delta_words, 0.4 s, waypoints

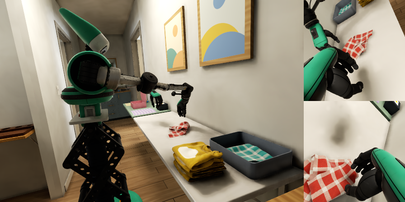R 202 302 1077, 6 99 -14, -29 16 94, 38, tips 15 20 124, 21 74 125, 4 73 126, -12 74 122, -28 76 110. L 8 241 1205, 1 100 0, -62 0 79, 30, tips 15 -24 124, 21 -69 125, 4 -69 126, -13 -70 121, -27 -72 109. Base. Camera 408, -1 16 99, 100 9 0

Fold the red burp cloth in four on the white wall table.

R left 1 near 7 open 1t500500500i500501500m500500500r500500500l500500500 L down 2 near 3 ccw 1 open 8t500504500i500496500m500496499r500496500l500496500 B500500500
